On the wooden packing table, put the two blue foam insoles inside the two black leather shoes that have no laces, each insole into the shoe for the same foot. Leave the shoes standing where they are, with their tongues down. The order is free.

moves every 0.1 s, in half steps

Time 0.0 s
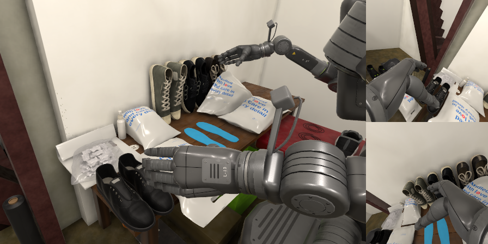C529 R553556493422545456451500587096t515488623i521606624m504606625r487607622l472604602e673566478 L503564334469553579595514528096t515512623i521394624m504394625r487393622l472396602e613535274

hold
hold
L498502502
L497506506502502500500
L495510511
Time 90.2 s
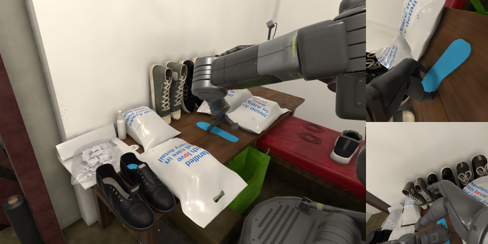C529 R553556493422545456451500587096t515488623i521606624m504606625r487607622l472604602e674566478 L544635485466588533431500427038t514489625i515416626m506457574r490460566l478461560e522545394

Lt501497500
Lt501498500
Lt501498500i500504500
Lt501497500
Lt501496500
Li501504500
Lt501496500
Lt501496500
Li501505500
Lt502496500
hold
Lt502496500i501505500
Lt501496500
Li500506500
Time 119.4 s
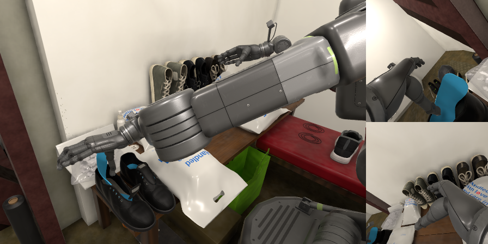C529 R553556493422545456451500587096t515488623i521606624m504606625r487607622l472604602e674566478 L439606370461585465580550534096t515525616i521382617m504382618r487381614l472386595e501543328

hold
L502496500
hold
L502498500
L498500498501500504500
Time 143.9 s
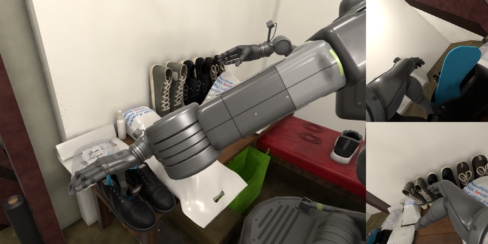C529 R553556493422545456451500587096t515488623i521606624m504606625r487607622l472604602e674566478 L450616359467584458578550538096t515524616i521383617m504382618r488381614l471384594e504548323

L502520498
L502518500
L502518500
L502518500
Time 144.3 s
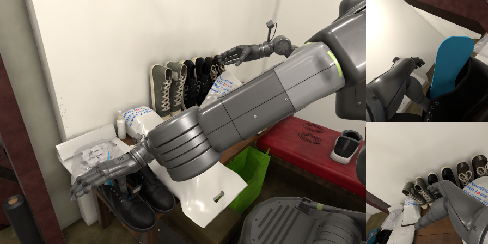C529 R553556493422545456451500587096t515488623i521606624m504606625r487607622l472604602e674566478 L450621358468585457578549538096t515524616i521383617m504382618r488381614l471384594e505550325

L502514500
L502510498
hold
hold
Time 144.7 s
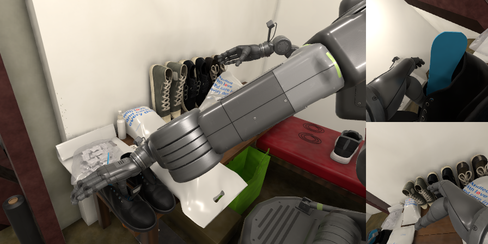C529 R553556493422545456451500587096t515488623i521606624m504606625r487607622l472604602e674566478 L450623358468585457578549538096t515524616i521383617m504382618r488381614l471384594e506551325

hold
hold
L504500497t500501500
L507500495
L511498490e497494496
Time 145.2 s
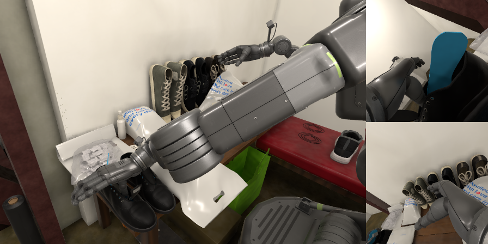C529 R553556493422545456451500587096t515488623i521606624m504606625r487607622l472604602e674566478 L451623358468585458578549539096t516523617i521383617m504382618r488381614l471384594e506551325

L515498488498500500500
L516500486t498502499
L516500486498500500500t499501499
L513498488
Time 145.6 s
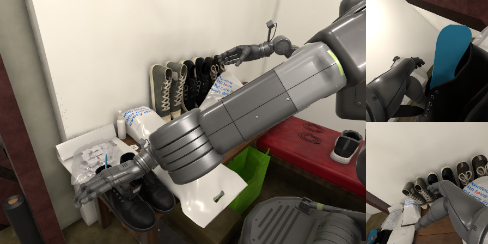C529 R553556493422545456451500587096t515488623i521606624m504606625r487607622l472604602e674566478 L453623355468584457578549538096t515525616i521383617m504382618r488381614l471384594e506550323

L509498493
hold
Lt499500500
L502498498
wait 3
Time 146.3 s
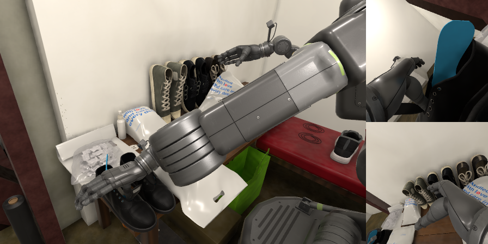C529 R553556493422545456451500587096t515488623i521606624m504606625r487607622l472604602e674566478 L454624355468584457578549538096t515524616i521383617m504382618r488381614l471384594e506550322

L500488502
L498478502
L493464505
L489456510502500502500
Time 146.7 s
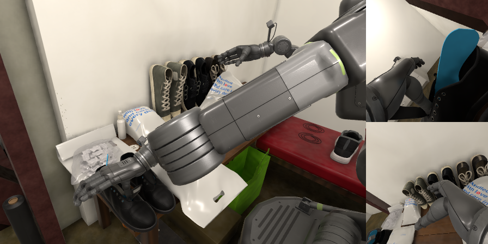C529 R553556493422545456451500587096t515488623i521606624m504606625r487607622l472604602e674566478 L453619355468584457578549538096t514524616i521383617m504382618r488381614l471384594e505549321

L480458517504500501500t501500500
L475468522504500501500
L477486521
L484502516502500502500
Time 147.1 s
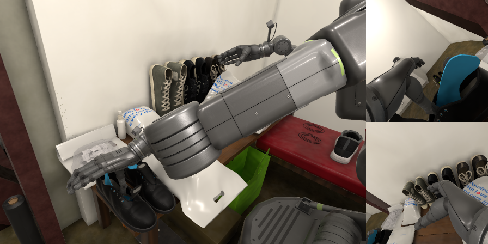C529 R553556493422545456451500587096t515488623i521606624m504606625r487607622l472604602e674566478 L449615359468585458578549539096t515524616i521383617m504382618r488381614l471384594e504547322

L493516509
L496524503
L500528500
L502528498e502512516
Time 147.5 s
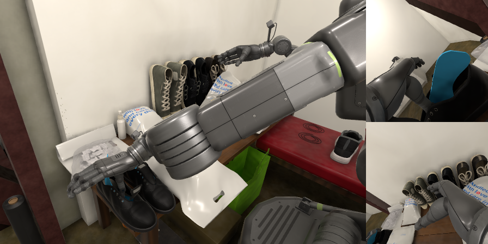C529 R553556493422545456451500587096t515488623i521606624m504606625r487607622l472604602e674566478 L448620360467585459578549539096t515524616i521383617m504382618r488381614l471384594e505549325

L502526500
L504522499
L504514497
L507506495
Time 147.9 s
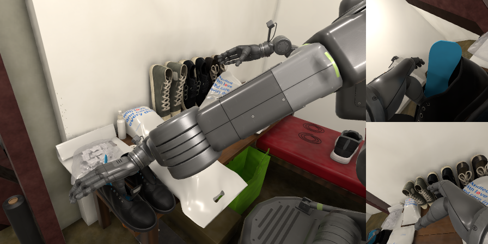C529 R553556493422545456451500587096t515488623i521606624m504606625r487607622l472604602e674566478 L448623360467585459578549540096t515524616i521383617m504382618r488381614l471384594e505551327

L511504490498500500500
L514504486
L518504483496500499500t498501500
L520504483t497502499
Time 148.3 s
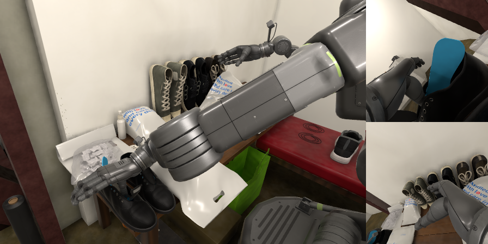C529 R553556493422545456451500587096t515488623i521606624m504606625r487607622l472604602e674566478 L450623358468585458578549540096t518523617i521383617m504382618r488381614l471384594e505551326

L520504481496500499500
L520504481496502499500t496503499
L516502484t496503499
L513502488496502501500t496503499
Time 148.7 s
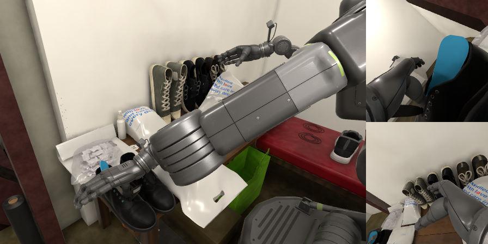C529 R553556493422545456451500587096t515488623i521606624m504606625r487607622l472604602e674566478 L453624356469585458579548539096t515524617i521383617m504382618r488381614l471384594e506550323

L509502491496500501500
Lt497502498
hold
hold
